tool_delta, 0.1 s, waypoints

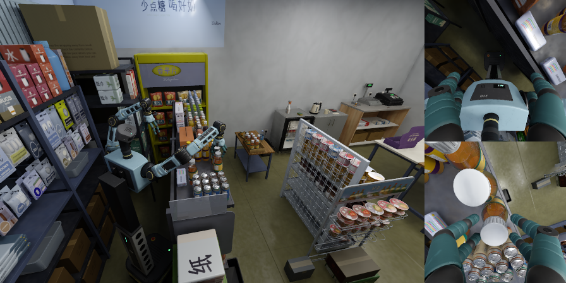R 46 730 1075, 0 100 -1, 97 0 -25, 50, tips 19 -34 131, 19 33 131, -19 33 131, -19 -33 131. L -484 627 1250, 0 100 0, 87 0 -50, 112, tips 19 66 131, 19 -66 131, -19 -66 131, -19 66 131. Base. Camera 926, 0 50 86, 100 0 0

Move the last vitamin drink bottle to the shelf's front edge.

R499499500500500501503t500498500i500502500m500501500r500499500 L499500500500500500500 B500500500
